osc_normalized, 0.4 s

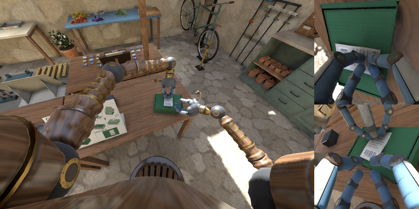R 584 -111 941, 44 77 -47, -17 -44 -88, 28, tips 0 -24 179, 23 0 179, 0 23 179, -24 0 179. L 696 -28 900, -34 -2 -94, 62 74 -24, 15, tips 0 17 179, 17 0 179, 0 -17 179, -18 0 179. Base. Camera 106 5 1626, 56 6 -83, 10 -99 0

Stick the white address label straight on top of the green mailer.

[-0.021, -0.163, 0.116, 0.000, 0.000, 0.000, 0.65, 0.000, -0.027, 0.000, 0.032, 0.000, 0.000, 0.000, 0.026, 0.001, -0.028, 0.000, 0.000, -0.022, -0.014, 0.065, 0.009, -0.084, 0.000, 0.74, 0.000, 0.000, 0.000, 0.000, 0.000, 0.000, 0.000, 0.000, 0.000, 0.000, 0.000, 0.000, 0.000, 0.000, 0.000]
